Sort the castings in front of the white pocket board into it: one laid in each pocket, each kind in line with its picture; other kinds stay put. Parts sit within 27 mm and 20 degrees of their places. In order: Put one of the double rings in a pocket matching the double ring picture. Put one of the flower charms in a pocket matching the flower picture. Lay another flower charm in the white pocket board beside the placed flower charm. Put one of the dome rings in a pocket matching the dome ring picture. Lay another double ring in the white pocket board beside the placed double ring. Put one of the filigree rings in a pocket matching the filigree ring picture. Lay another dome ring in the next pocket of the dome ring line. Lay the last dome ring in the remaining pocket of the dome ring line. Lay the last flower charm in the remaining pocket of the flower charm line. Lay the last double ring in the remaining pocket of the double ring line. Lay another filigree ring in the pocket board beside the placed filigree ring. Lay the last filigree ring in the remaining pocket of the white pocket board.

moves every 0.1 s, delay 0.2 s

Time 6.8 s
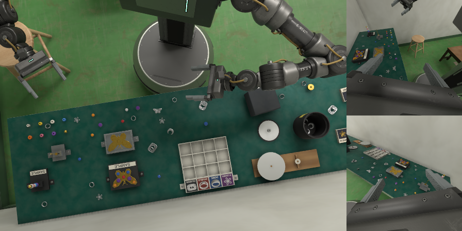C584 R386767303554534423431465437110e338725417 L514767309410544505517522596110e637745324

hold
R500497500 L500498500
R500491500e500491500 L500491500e500491500
R500483500e500482500 L500483500e500482500
R500475500e500476500 L500475500e500476500
R501472501e500475501 L500472501e500475499
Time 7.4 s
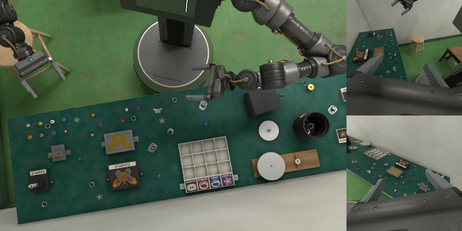C584 R386764303554534423431465437110e338724417 L514765309410544505517522596110e636744324

R501472500e500475501 L500472501e500475499
R500477500e500477500 L500476500e500477500
R500478500e500478500 L500478500e500477500
R500478500e500478500 L500478500e500478500
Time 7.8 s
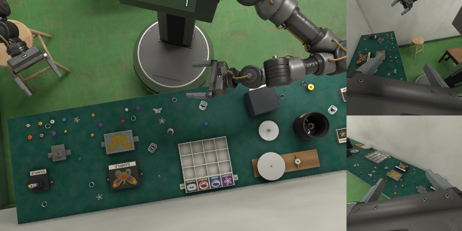C584 R387753303554534423431465437110e338714417 L514754310410544505517522596110e636734323

R500480500e500479500 L500480500e500479501
R500486500e500482499 L500486500e500483502
hold
R500500500
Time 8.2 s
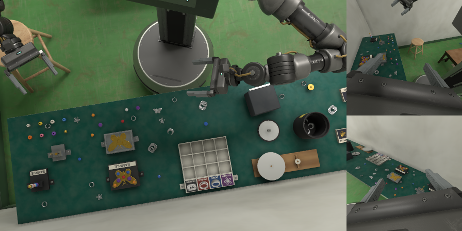C584 R386745303554534423431465437110e338705417 L514745309410544505517522596110e636725323

hold
hold
hold
hold
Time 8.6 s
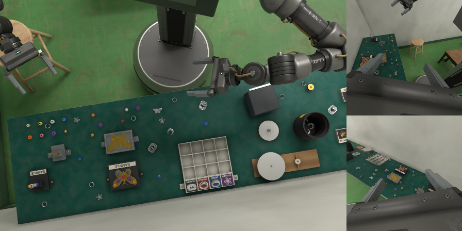C584 R386744303554534423431465437110e338703417 L514745309410544505517522596110e636723324

B505500499
B516500498
B531500497
B544500495
B555500494
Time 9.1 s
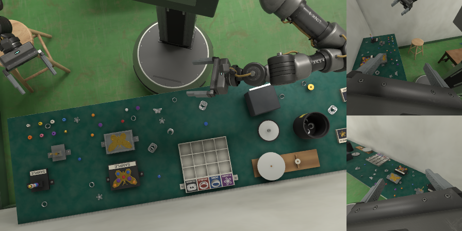C584 R386743302554533422431464437110e338703415 L514744308410544505517523596110e636722321

B561500493
B564500493
B560499492
L501499502 B554499493
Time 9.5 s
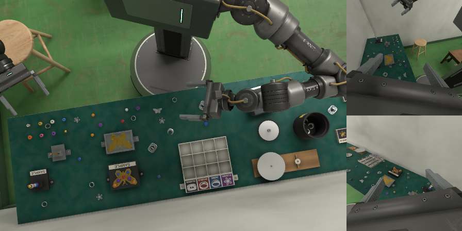C584 R380744281553534422430465438110e333703397 L508745286410544507518522596110e630723299

B544500496
B531500499
B516500499
B503500504
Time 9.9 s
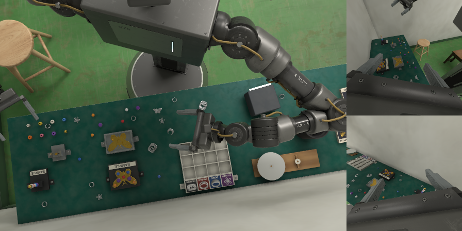C584 R372744261551534421429465439110e328703378 L500745263411544509520522595110e623722274

B496500516
B493500532
R502500500 Le502491499 B492500547
R502501496 L502501497 B490499559
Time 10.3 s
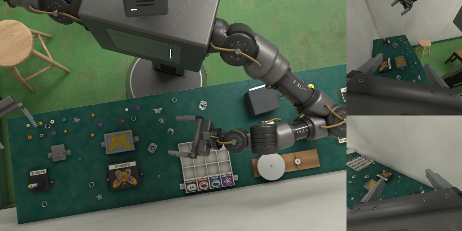C584 R372744257552534422430465438110e327703372 L501745261410544508519522596110e623722273

Le504488501 B489499568
B488499573
R501498503 Le502492500 B487499576
B487499575
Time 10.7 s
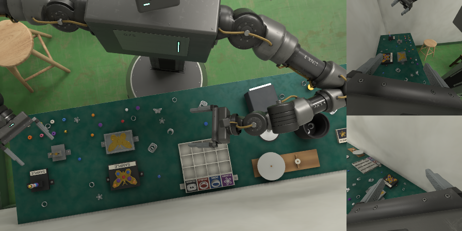C584 R391744243564534431440465428110e327703350 L517745267410544493504522597110e636719299

R500500500 B487499572
B489499565
B491499554
B493499542
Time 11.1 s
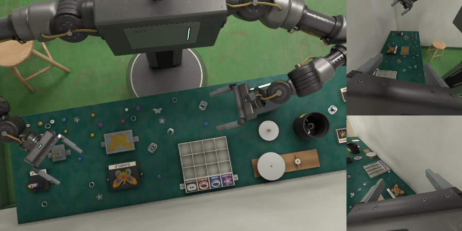C584 R419744231577534446457465417110e333704321 L536745282414544474482522596110e646717338

R498500500 L499500500e498507499 B495500528
L498500500e499511501 B498500512
R497500500 L498500499e496518498
Le497513498
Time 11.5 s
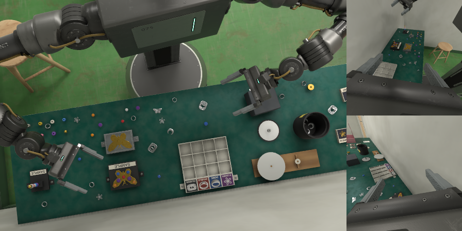C584 R436744226584534457469465412110e340703305 L546745292418544463470522593110e648718361

hold
hold
hold
hold
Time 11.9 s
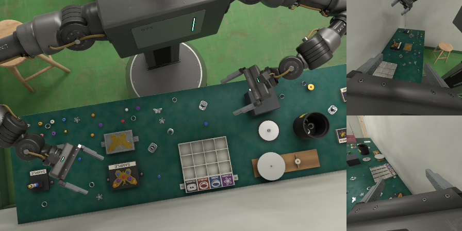C584 R436744226584534457469465412110e340703305 L546745292418544463470522593110e647723362

hold
hold
R499506495501502499460
R497514491503505499460
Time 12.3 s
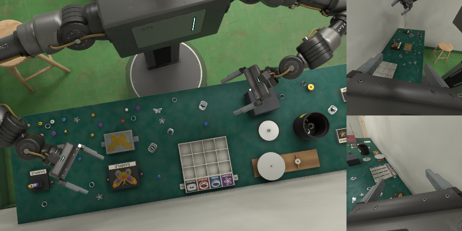C584 R436744226584534457469465412110e340703305 L546745292418544463470522593110e647723362

R494525485505509498460
R490533480507513497460
R487542479508516496460
R484547480509517497460
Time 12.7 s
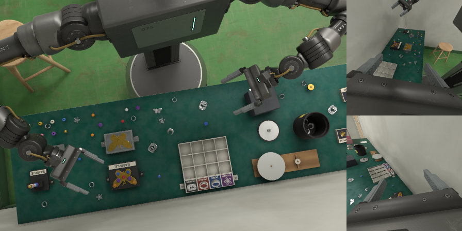C584 R435749223581534453463469413093e340706303 L546745292418544463470522593110e647723362

R482552484509517498500
R481552487509518498500
R480553491509518498500
R478554495509518499500
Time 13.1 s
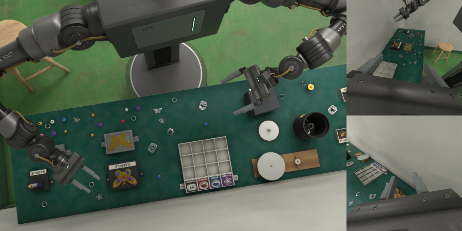C584 R429768215571537440443481420039e342715300 L546745292418544463470522593110e647723362

R475555500509518500500
R475555504510517500500
R474553508509517500500
R474552511509517501500
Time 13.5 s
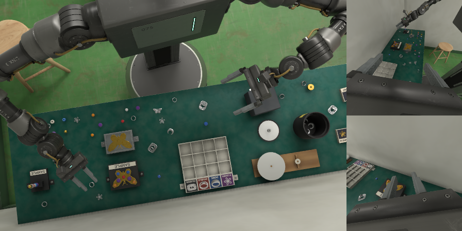C584 R420790212555544429424492436039e344725300 L546745292418544463470522593110e647723362

R474549515508516501500
R477543515507514501500
R481533514506511501500
R487523510504507501500
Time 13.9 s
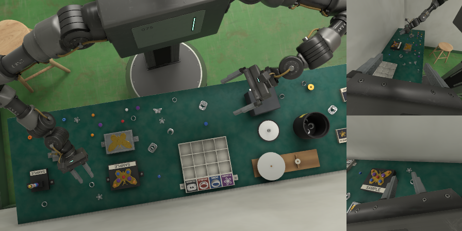C584 R410811217538554425411499454039e346734302 L546745292418544463470522593110e647723362

R494511505502503501500
hold
hold
R500499500
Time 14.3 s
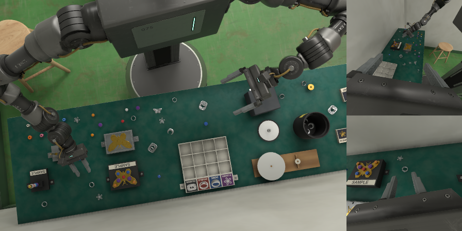C584 R404821221529559425407500464039e347738304 L546745292418544463470522593110e647723362

hold
hold
R503503493
R506507484
R510513474
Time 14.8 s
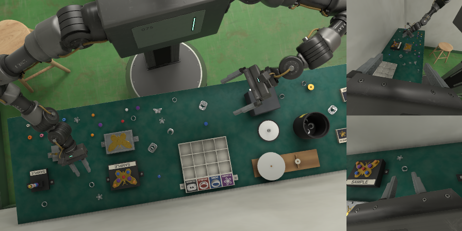C584 R404821221529559425407500464039e347738304 L546745292418544463470522593110e647723362

R512518469
R511520473
R508518480
R505514489
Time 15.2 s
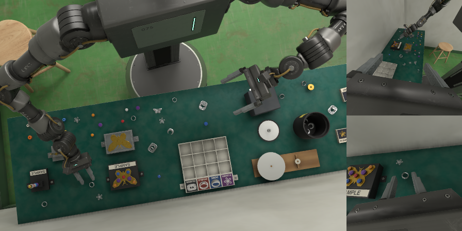C584 R408827210529559425407500464039e352746301 L546745292418544463470522593110e647723362

R503510494
R501506498
hold
hold
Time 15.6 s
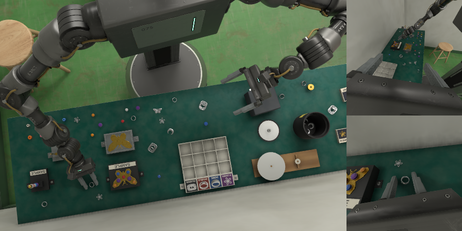C584 R410833206529559425407500464039e358752297 L546745292418544463470522593110e647723362

R500501499500501500478
hold
hold
hold
hold
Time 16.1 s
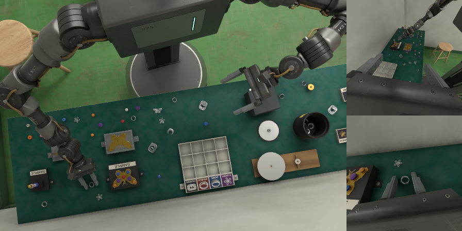C584 R410833206529559424406500465031e359753297 L546745292418544463470522593110e647723362

hold
hold
R500501500500500500494
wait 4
R500493500
R502484500501499500500
R509472500500498500500
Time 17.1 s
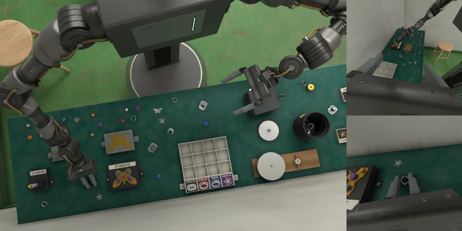C584 R410833206529559424406500465022e359753297 L546745292418544463470522593110e647723362

R521467502500496500500
R535468505500495500500e497488491
R547475506500494500500
R553482507500494500500
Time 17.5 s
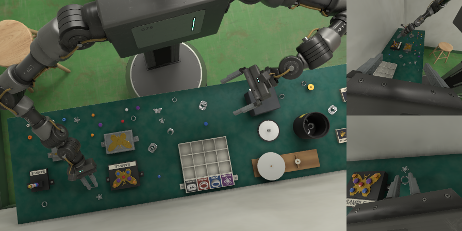C584 R415822206531559426408500461022e355748297 L546745292418544463470522593110e647723362

R557488507500493500500
R558492508500492499500
R558494508500492499500
R557495508500492500500
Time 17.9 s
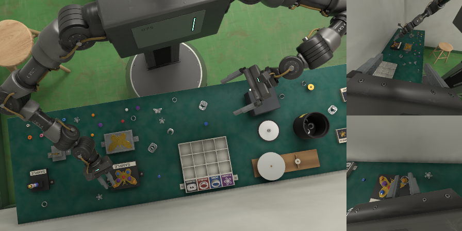C584 R437815209538559429412500453022e359750292 L546745292418544463470522593110e647723362

R558496508500492500500
R558496508500491500500
R558495508500491500500
R558495508500491500500
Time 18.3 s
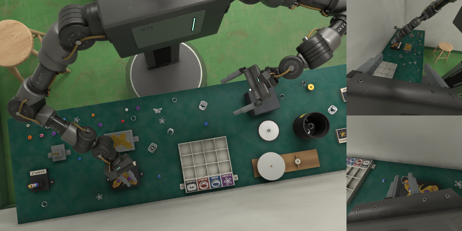C584 R460813212546559433417500444022e369757286 L546745292418544463470522593110e647723362

R557496508500492500500
R558496508500491500500
R557497508501492500500
R557498508501492500500
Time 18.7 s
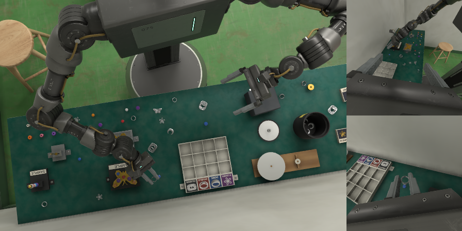C584 R484812215553559439425500434022e383764280 L546745292418544463470522593110e647723362

R557499508500492500500
R556502508500492500500
R556506508500493500500
R555512508500494500500
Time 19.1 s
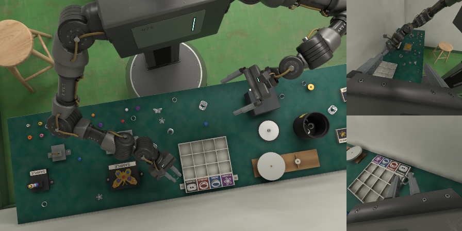C584 R507811218560559446433500426022e400768273 L546745292418544463470522593110e647723362

R551519508500494500500
R538527505500495500500
R524533504500496500500
R510531502
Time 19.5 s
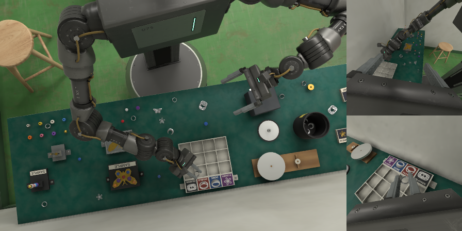C584 R529817221565559452440500420022e419771271 L546745292418544463470522593110e647723362

R502526501
R498519500
R499514500
R500507500
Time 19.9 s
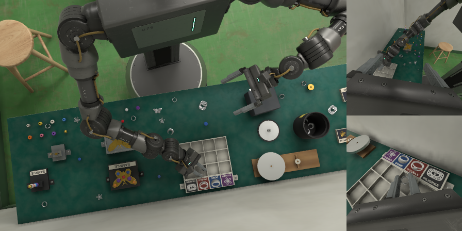C584 R534829222566559453442500418022e427774273 L546745292418544463470522593110e647723362

hold
hold
hold
R499500500500500500510
R499500500500500500505
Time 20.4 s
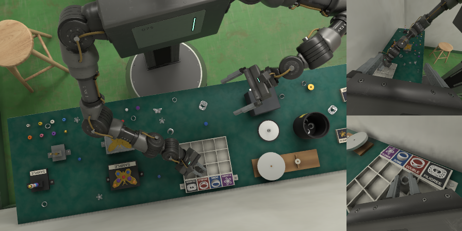C584 R534831222566559453442500419022e428775274 L546745292418544463470522593110e647723362

hold
hold
R500496500
R500488500
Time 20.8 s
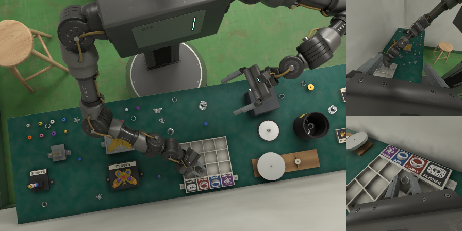C584 R533831222566559453442500419027e428775274 L546745292418544463470522593110e647723362

R497478499
R491471499500502499500
R478471498500503500500
R461476496500505500500
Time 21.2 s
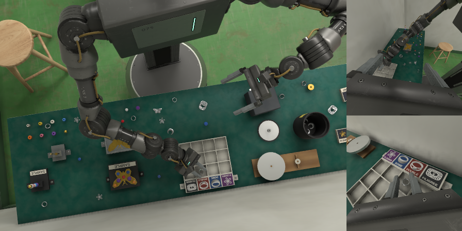C584 R532825221566559453442500419027e426774273 L546745292418544463470522593110e647723362

R449483494500506500500
R442490494500507499500
R442496494500507500500
R441499494500508500500
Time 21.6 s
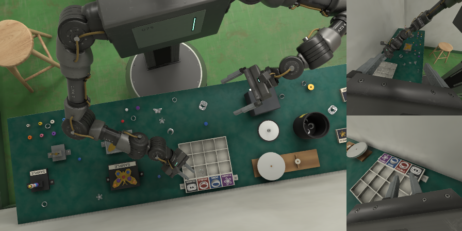C584 R516816220562559448436500423027e412771272 L546745292418544463470522593110e647723362

R442500494500508500500
R440501494500509500500
R440501494499509500500
R440501494499510500500
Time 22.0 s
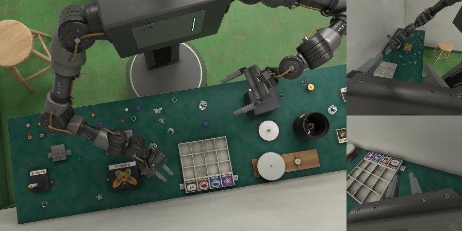C584 R492816218556559442428500431027e393768277 L546745292418544463470522593110e647723362

R441501494500510500500
R441501493500510500500
R440501494500509500500
R440501494500509500500
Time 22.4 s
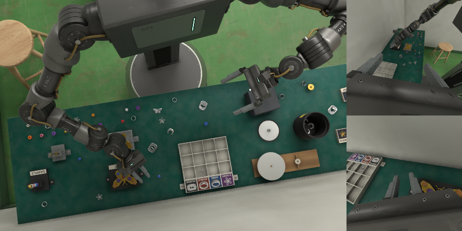C584 R468816215547559435419500441027e377762284 L546745292418544463470522593110e647723362

R440501494499509500500
R441501494499509500500
R441501494500508500500
R440501494500507500500
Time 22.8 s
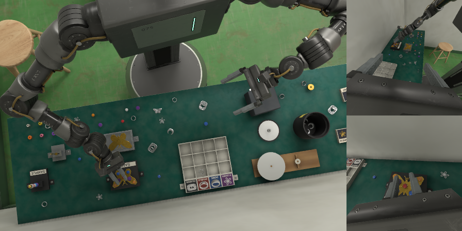C584 R443817213539558429412500452027e364754291 L546745292418544463470522593110e647723362

R445502493500506500500
R451506493500506500500
R464509492500505500500
R480514492
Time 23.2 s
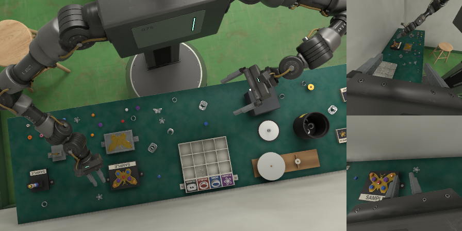C584 R420817210532558425408500461027e354745296 L546745292418544463470522593110e647723362

R493512493
R499507497500501500500
hold
hold
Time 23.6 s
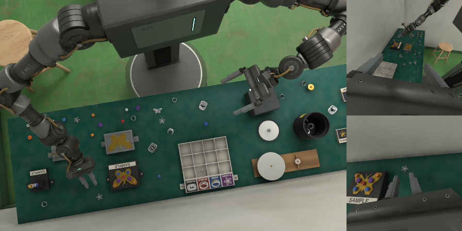C584 R412822208530558424407500464027e354745297 L546745292418544463470522593110e647723362

hold
R502502494500500500517
R505504487
R509507479
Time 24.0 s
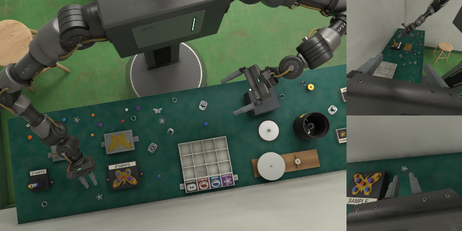C584 R412822208529558424406500465027e354746297 L546745292418544463470522593110e647723362

R511510473
R512513472500499500500
R510516475
R506516484
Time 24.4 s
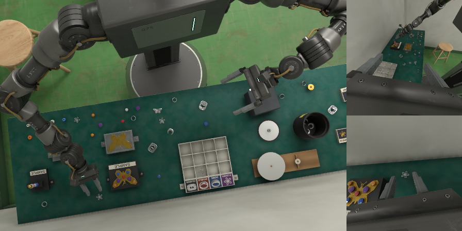C584 R416825199529558424407501464044e359750293 L546745292418544463470522593110e647723362

R503514492
R501511498
R500509500
hold
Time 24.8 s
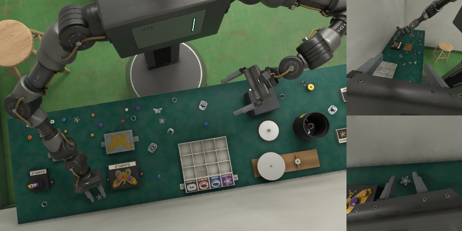C584 R418832192530558424407501464044e366756289 L546745292418544463470522593110e647723362

R500502500
hold
hold
R500502500500500500477
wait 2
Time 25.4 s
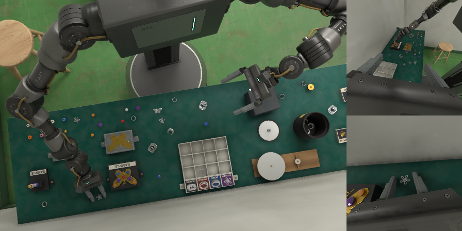C584 R418833193530558424407500464044e367758289 L546745292418544463470522593110e647723362

hold
hold
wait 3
R501493500
R503484500
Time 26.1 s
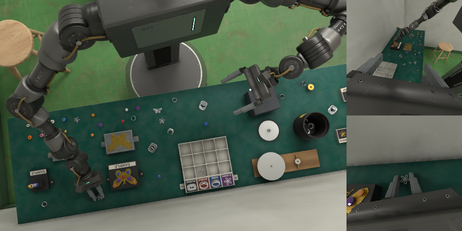C584 R418833193530558424407500464027e367758289 L546745292418544463470522593110e647723362

R511472501500498500500
R522466505500497500500
R536468509500496500500
R548476512500495500500
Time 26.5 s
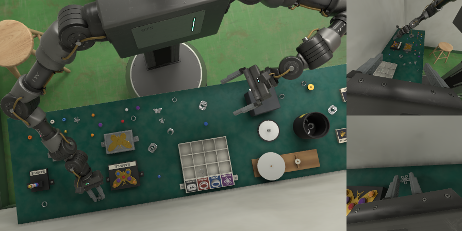C584 R421825193531558425407500462026e365755289 L546745292418544463470522593110e647723362

R556485513500494500500
R558490513500494500500
R559495514500493500500
R560497515500493500500
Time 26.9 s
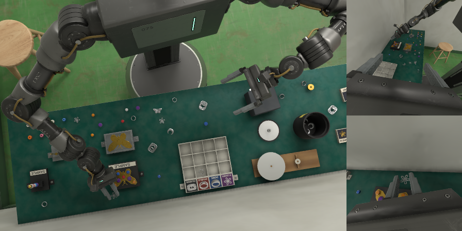C584 R441816198536558427410500456026e366754286 L546745292418544463470522593110e647723362

R559499515500492500500
R559499515500492500500
R558499514501492499500
R559500515501492500500
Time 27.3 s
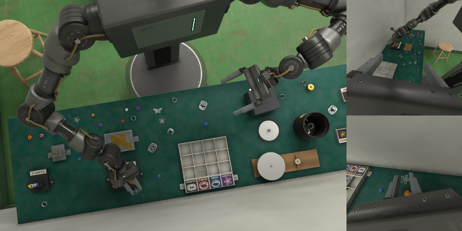C584 R465815203543558431415500447026e377760282 L546745292418544463470522593110e647723362

R559499514500493500500
R559499515500492500500
R559499515500492500500
R559498515500492500500
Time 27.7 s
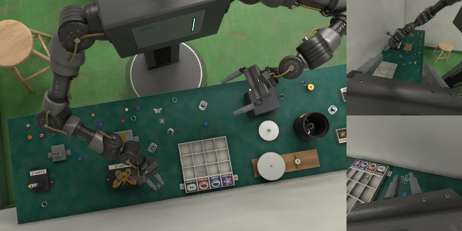C584 R489815209550558436421500438026e390767277 L546745292418544463470522593110e647723362

R559499515500492500500
R559499514500492500500
R558499514500493500500
R558499515500493500500
